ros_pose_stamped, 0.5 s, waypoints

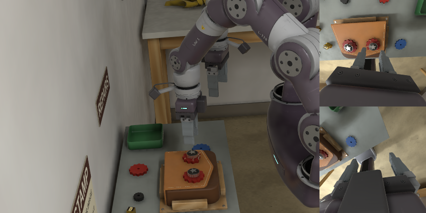R 260 -331 172, 0 -1 -100, -32 -95 1, 94. L 350 -103 135, 0 0 -100, -23 -97 0, 39. Base. Camera 333 1141 857, 7 -89 -45, -100 -3 -9
right_pose: {position: {x: 0.2596, y: -0.3310, z: 0.1718}, orientation: {x: 0.987, y: -0.164, z: 0.001, w: 0.004}}
right_gripper: {position: 0.0940}
left_pose: {position: {x: 0.3500, y: -0.1032, z: 0.1346}, orientation: {x: -0.993, y: 0.115, z: 0.001, w: 0.001}}
left_gripper: {position: 0.0393}
base: {forward: 0.0000, left: 0.0000, turn_left: 0.000}

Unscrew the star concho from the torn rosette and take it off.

right_pose: {position: {x: 0.2595, y: -0.3308, z: 0.1719}, orientation: {x: 0.987, y: -0.163, z: 0.001, w: 0.004}}
left_pose: {position: {x: 0.3512, y: -0.1080, z: 0.1260}, orientation: {x: -0.966, y: 0.258, z: 0.000, w: -0.001}}
base: {forward: -0.0002, left: 0.0000, turn_left: 0.000}
